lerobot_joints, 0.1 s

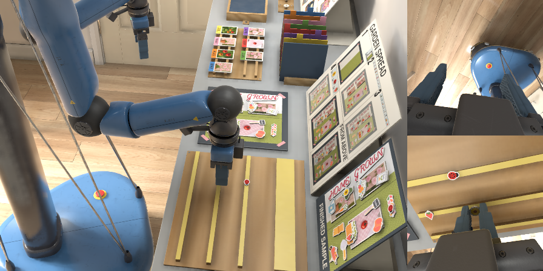R joints 23 1 110 -1 -111 -3, 405 -357 53, 0 -1 -100, -35 -94 1, 17. L joints 19 -19 125 0 -107 -19, 301 290 36, 0 0 -100, 0 -100 0, 94. Torso joints 650. Base. Camera 168 -1175 953, 17 72 -67, 97 -23 0
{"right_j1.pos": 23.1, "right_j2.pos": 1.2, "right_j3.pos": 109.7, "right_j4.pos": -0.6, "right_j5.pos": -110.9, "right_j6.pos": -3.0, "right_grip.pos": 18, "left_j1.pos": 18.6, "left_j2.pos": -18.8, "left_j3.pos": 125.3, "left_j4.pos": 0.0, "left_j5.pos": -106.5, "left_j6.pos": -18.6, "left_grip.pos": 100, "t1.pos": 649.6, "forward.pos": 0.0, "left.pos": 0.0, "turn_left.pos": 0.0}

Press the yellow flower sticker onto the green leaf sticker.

{"right_j1.pos": 15.0, "right_j2.pos": 1.7, "right_j3.pos": 109.1, "right_j4.pos": -0.2, "right_j5.pos": -110.8, "right_j6.pos": 5.2, "right_grip.pos": 10, "left_j1.pos": 18.6, "left_j2.pos": -18.8, "left_j3.pos": 125.3, "left_j4.pos": 0.0, "left_j5.pos": -106.5, "left_j6.pos": -18.6, "left_grip.pos": 100, "t1.pos": 649.6, "forward.pos": 0.0, "left.pos": -0.1, "turn_left.pos": 0.0}
